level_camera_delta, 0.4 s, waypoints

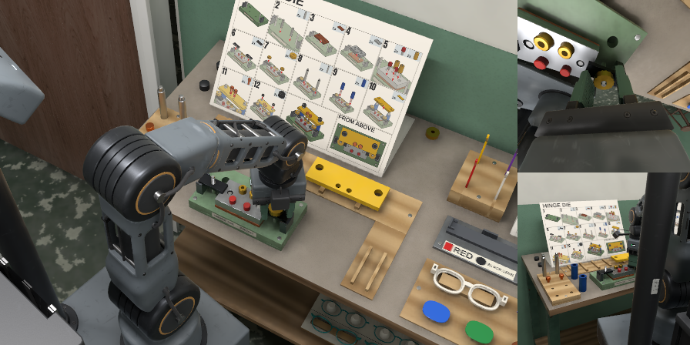R 48 1077 767, 0 100 0, 99 0 11, 36. Base. Camera 1152, 1 78 62, 100 -1 0

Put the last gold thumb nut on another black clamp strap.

R499500501500419500500 B500500500
